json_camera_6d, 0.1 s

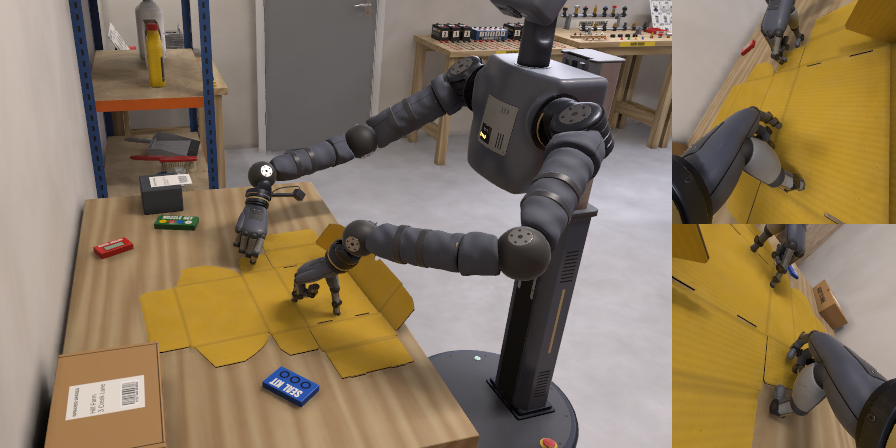R -208 93 1543, -22 94 28, 9 30 -95, 28, tips 16 17 107, 16 77 108, 7 43 75, -10 40 66, -22 39 59. L -44 174 1361, -3 90 44, 90 22 -39, 60, tips 15 4 125, 14 -99 125, 6 -44 70, -10 -40 62, -21 -40 56. Base. Camera 778, 4 -89 -45
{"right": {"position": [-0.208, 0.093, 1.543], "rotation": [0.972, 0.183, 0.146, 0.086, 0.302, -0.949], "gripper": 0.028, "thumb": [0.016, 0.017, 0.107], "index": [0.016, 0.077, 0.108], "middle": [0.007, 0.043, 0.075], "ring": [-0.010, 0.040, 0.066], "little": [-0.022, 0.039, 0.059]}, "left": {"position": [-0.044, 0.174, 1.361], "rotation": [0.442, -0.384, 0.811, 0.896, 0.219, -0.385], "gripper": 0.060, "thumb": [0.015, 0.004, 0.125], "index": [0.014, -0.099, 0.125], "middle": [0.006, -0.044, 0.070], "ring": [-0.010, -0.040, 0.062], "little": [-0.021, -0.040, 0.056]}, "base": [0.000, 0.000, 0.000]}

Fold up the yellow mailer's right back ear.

{"right": {"position": [-0.207, 0.098, 1.538], "rotation": [0.973, 0.180, 0.145, 0.086, 0.302, -0.949], "gripper": 0.028, "thumb": [0.016, 0.016, 0.107], "index": [0.016, 0.077, 0.108], "middle": [0.007, 0.043, 0.075], "ring": [-0.010, 0.040, 0.067], "little": [-0.021, 0.039, 0.059]}, "left": {"position": [-0.040, 0.191, 1.365], "rotation": [0.443, -0.387, 0.809, 0.897, 0.193, -0.398], "gripper": 0.045, "thumb": [0.015, -0.010, 0.126], "index": [0.015, -0.081, 0.127], "middle": [0.006, -0.044, 0.067], "ring": [-0.010, -0.040, 0.059], "little": [-0.021, -0.040, 0.054]}, "base": [0.000, 0.000, 0.000]}
